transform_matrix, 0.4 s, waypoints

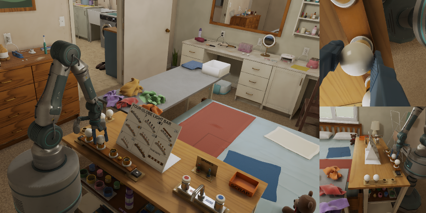R 348 13 900, 0 -1 -100, -85 52 0, 53. Base. Camera -485 -1060 1863, 72 52 -46, 62 -78 7
matrix: -0.524 -0.852 -0.001 0.348 -0.852 0.524 -0.008 0.013 0.008 -0.003 -1.000 0.900; gripper: 0.053
base: 0.000 0.000 0.000

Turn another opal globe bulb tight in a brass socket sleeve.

matrix: -0.994 -0.107 0.003 0.368 -0.107 0.994 0.001 0.026 -0.003 0.000 -1.000 0.899; gripper: 0.049
